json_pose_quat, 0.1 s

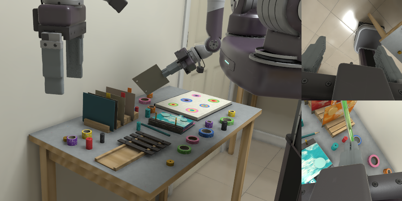R 311 -447 192, 81 8 -58, 44 -75 50, 1. L 466 338 361, 0 0 -100, 0 -100 0, 94. Base. Camera 284 873 515, 6 -95 -32, -99 -8 6
{"right": {"position": [0.311, -0.447, 0.192], "rotation": [0.127, 0.824, 0.332, 0.441], "gripper": 0.001}, "left": {"position": [0.466, 0.338, 0.361], "rotation": [0.001, 1.000, 0.000, -0.001], "gripper": 0.094}, "base": [0.000, 0.000, 0.000]}

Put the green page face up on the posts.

{"right": {"position": [0.315, -0.448, 0.193], "rotation": [0.156, 0.741, 0.415, 0.504], "gripper": 0.000}, "left": {"rotation": [0.000, 1.000, 0.000, -0.001]}}
